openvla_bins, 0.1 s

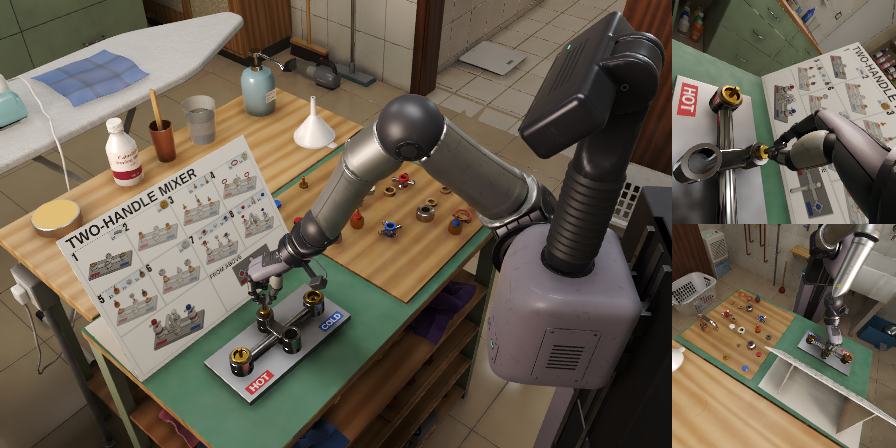R -135 141 1197, -7 75 66, -100 -4 -7, 0, tips 13 32 105, 14 48 106, 6 37 56, -8 35 50. Base. Camera 1000, -1 -74 -67

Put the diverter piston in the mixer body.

128 129 130 128 128 128 1 128 128 128 128 128 128 128 128 128 128 128 128 128 128 128
